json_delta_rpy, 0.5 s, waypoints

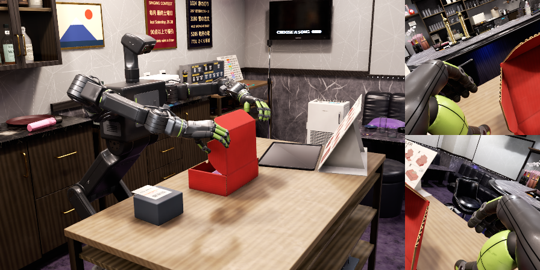R 618 -248 213, 21 55 -81, 77 42 49, 50, tips 15 14 125, 21 79 126, 4 79 126, -13 79 122, -27 82 110. L 561 147 211, 37 -47 -80, -85 18 -50, 50, tips 15 -14 125, 21 -79 125, 4 -80 125, -13 -80 122, -27 -82 109. Base. Camera 1342 -1379 592, -55 80 -25, 83 56 -3

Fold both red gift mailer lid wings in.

{"right": {"position": {"x": 51.1, "y": 13.8, "z": 4.6}, "rotation": {"roll": 1.1, "pitch": 5.9, "yaw": 4.5}, "thumb": {"thumb_x": 0.1, "thumb_y": 0.0, "thumb_z": 0.0}, "middle": {"middle_x": -0.9, "middle_y": 0.0, "middle_z": -0.5}, "ring": {"ring_x": 0.0, "ring_y": 0.2, "ring_z": 0.0}, "little": {"little_x": 0.1, "little_y": 0.2, "little_z": 0.0}}, "left": {"position": {"x": 50.3, "y": 1.9, "z": 7.3}, "rotation": {"roll": -2.9, "pitch": 4.7, "yaw": -4.6}, "thumb": {"thumb_x": 0.1, "thumb_y": -0.1, "thumb_z": 0.0}, "little": {"little_x": 0.1, "little_y": -0.2, "little_z": -0.4}}, "base": {"forward": 0.1, "left": -0.2, "turn_left": 0.0}}
